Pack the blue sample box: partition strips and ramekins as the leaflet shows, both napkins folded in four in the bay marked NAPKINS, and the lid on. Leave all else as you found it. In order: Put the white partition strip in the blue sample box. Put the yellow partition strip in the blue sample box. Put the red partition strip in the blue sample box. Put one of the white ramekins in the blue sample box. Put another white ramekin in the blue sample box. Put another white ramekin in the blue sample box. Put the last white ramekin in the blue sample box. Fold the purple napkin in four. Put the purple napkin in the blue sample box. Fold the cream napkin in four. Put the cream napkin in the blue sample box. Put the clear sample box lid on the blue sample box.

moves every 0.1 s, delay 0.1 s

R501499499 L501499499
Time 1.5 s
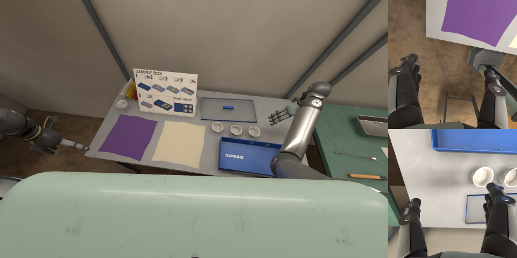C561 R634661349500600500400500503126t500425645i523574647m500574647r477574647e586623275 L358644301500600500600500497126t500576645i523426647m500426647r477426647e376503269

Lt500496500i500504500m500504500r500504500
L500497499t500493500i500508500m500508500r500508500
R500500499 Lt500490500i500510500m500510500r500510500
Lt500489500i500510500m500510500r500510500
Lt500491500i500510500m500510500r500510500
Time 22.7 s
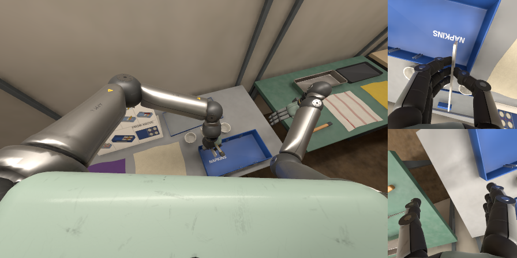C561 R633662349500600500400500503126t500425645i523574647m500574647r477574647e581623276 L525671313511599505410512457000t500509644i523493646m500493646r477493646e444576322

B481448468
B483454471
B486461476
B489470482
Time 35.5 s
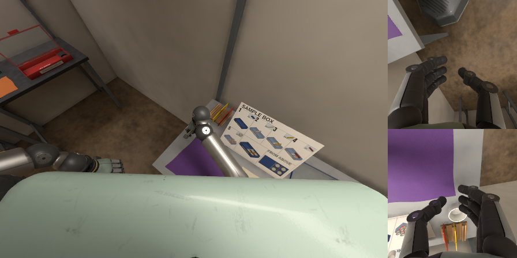C561 R506676335491599508425488565023t500479645i523520646m500520646r477520646e553634253 L404672280511599506410513458022t500521644i523481646m500481646r477481646e357551234

hold
hold
hold
hold
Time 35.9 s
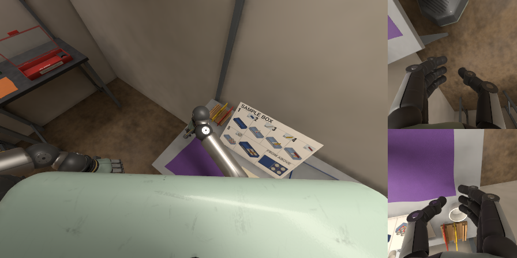C561 R505676335491599508425488565023t500479645i523520646m500520646r477520646e552634253 L404672280511599506410513458022t500521644i523481646m500481646r477481646e356551234

hold
hold
hold
R507499507
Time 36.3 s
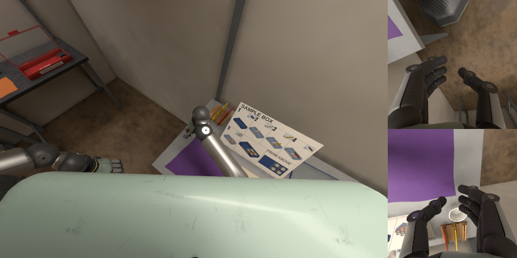C561 R505676335491599508425488565023t500479645i523520646m500520646r477520646e552634253 L404672280511599506410513458022t500521644i523481646m500481646r477481646e356551234

R513499516
R521499526
R527500533
R531500538
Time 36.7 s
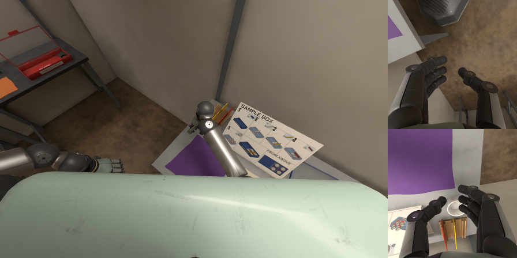C561 R512676343491599508424488565023t500479645i523520646m500520646r477520646e551633257 L404672280511599506410513458022t500521644i523481646m500481646r477481646e357551234

R531499538
R531499537
R531499538501501500500
R530499537
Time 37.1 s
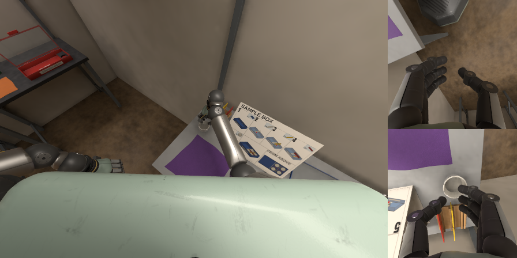C561 R525676360491599507425488565023t500479645i523520646m500520646r477520646e549629267 L404672280511599506410513458022t500521644i523481646m500481646r477481646e356551234

R531499537
R530499536
R528499534
R521499524
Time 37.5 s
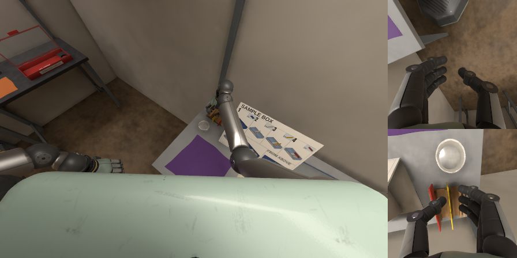C561 R538676376490599508425488565023t500479645i523520646m500520646r477520646e549623280 L404672280511599506410513458022t500521644i523481646m500481646r477481646e356551234

R513499514
R507499506
hold
hold
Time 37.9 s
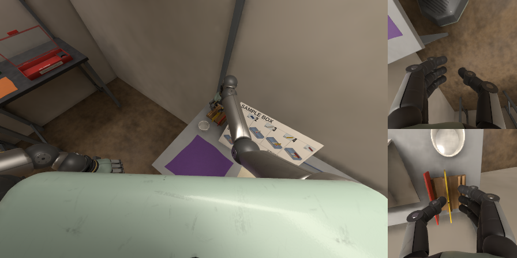C561 R542676382490599508425488565023t500479645i523520646m500520646r477520646e550618287 L404672280511599506410513458022t500521644i523481646m500481646r477481646e356551233

hold
R504510499
R507520499
R506522499500500499500
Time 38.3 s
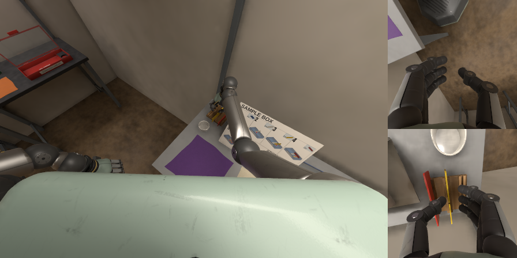C561 R543680382491599508425488565023t500479645i523520646m500520646r477520646e550618287 L404672280511599506410513458022t500521644i523481646m500481646r477481646e356551233

R504519499
R503516499
R502514499
R501513499
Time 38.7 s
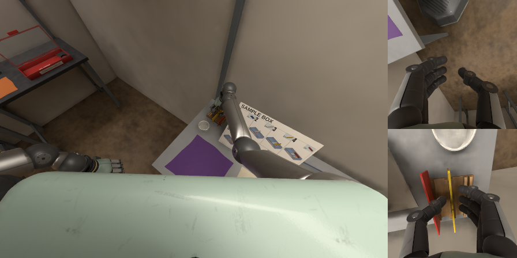C561 R545688382491599508425488565023t500479645i523520646m500520646r477520646e551618288 L404672280511599506410513458022t500521644i523481646m500481646r477481646e356551233

R501512498
R501507499
hold
hold
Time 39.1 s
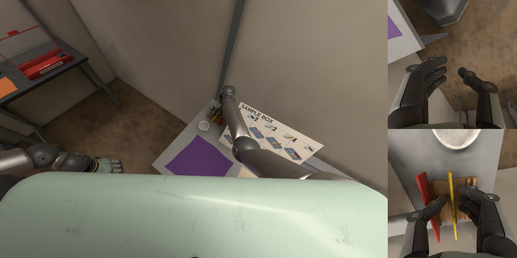C561 R545692382491599508425488565023t500479645i523520646m500520646r477520646e551617288 L404672280511599506410513458022t500521644i523481646m500481646r477481646e356551233

hold
Rt500503500i500497500m500497500r500497500
Rt500505500i500496500m500496500r500496500
Ri500496500m500496500r500496500
Rt500505500i500496500m500496500r500496500
Rt500505500i500496500m500496500r500496500
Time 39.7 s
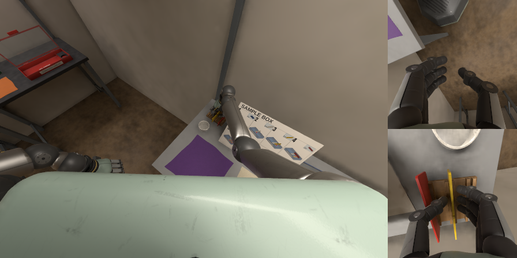C561 R545692382491599508425488565016t500483645i523516646m500516646r477516646e551617289 L404672280511599506410513458022t500521644i523481646m500481646r477481646e356551233

Ri500496500m500496500r500496500
Rt500505500i500496500m500496500r500496500
Rt500504500i500496500m500496500r500496500
Rt500504500i500495500m500495500r500495500
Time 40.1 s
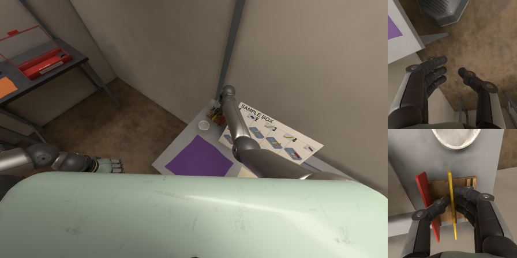C561 R545692382491599508425488565006t500488645i523512646m500512646r477512646e551617289 L404672280511599506410513458022t500521644i523481646m500481646r477481646e356551233

Rt500505500i500495500m500495500r500495500
Rt500499500i500495500m500495500r500495500
Rt500506498i500497499m500497499r500497499
Rt500518490i500492496m500492496r500492496
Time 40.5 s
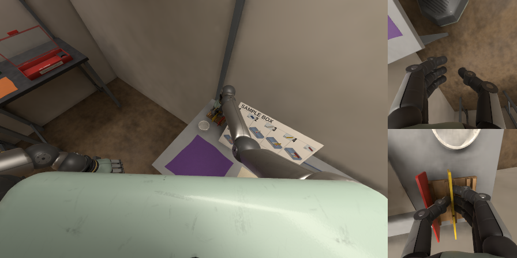C561 R545692382491599508425488565001t500489646i523508647m500508647r477508647e551617289 L404672280511599506410513458022t500521644i523481646m500481646r477481646e356551233

Rt500530482i500487493m500487493r500487493
Rt500531479i500484492m500484492r500484492
Rt500531480m500483492r500483492e505500501
Rt500530480i500483492e509501501
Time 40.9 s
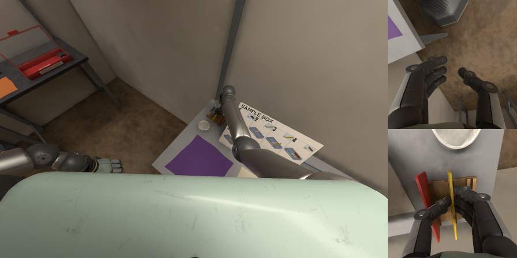C561 R544692382491599508425488565000t500492644i523507646m500507646r477507646e551617288 L404672280511599506410513458022t500521644i523481646m500481646r477481646e356551233

Re511500501
R501499499e511499503
Re511497505
Re511496506
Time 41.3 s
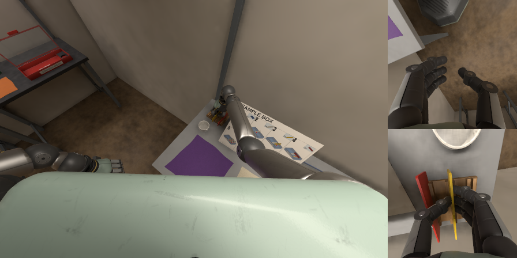C561 R544692382492599508425488565000t500492644i523507646m500507646r477507646e555618289 L404672280511599506410513458022t500521644i523481646m500481646r477481646e356551233

Re512494508
Re512493509
Re512491510
Re512490512
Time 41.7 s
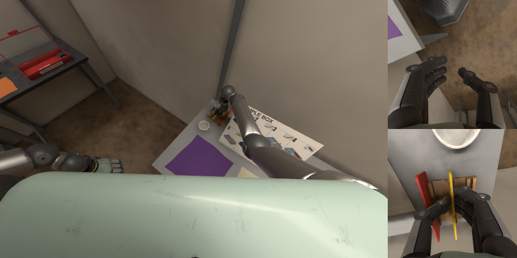C561 R544692382492599508425488565000t500492644i523507646m500507646r477507646e560616291 L404672280511599506410513458022t500521644i523481646m500481646r477481646e356551233

R501499500e512488513
Re511486514
Re511485514
Re510484514
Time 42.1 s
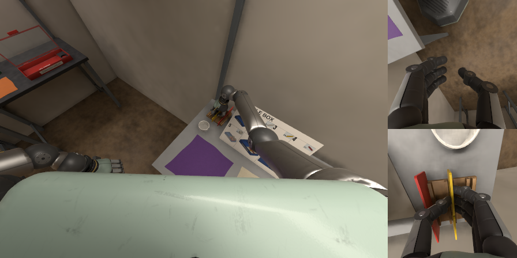C561 R544692382491599508425488565000t500492644i523507646m500507646r477507646e565612296 L404672280511599506410513458022t500521644i523481646m500481646r477481646e356551233

Re509483514
Re507482515
R501500499e505482514
Re502481514
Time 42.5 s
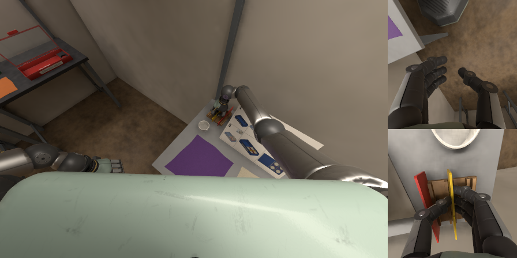C561 R544692382491599508425488565000t500492644i523507646m500507646r477507646e569605301 L404672280511599506410513458022t500521644i523481646m500481646r477481646e356551233

R501497498e502483512
R501489498e505490506
R501479499e507496502
R501469499e507495502
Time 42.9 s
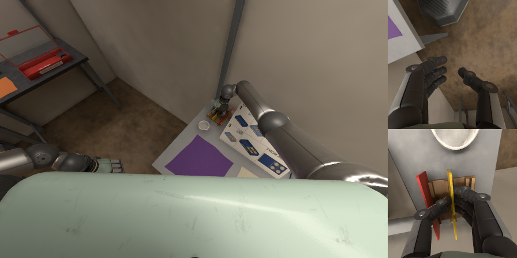C561 R545689382491599508425488566000t500492644i523507646m500507646r477507646e572600305 L404672279511599506410513458022t500521644i523481646m500481646r477481646e356551233

R498463496
R490462487
R483468480501499500500e508500499
R484480480501498500500e518487505
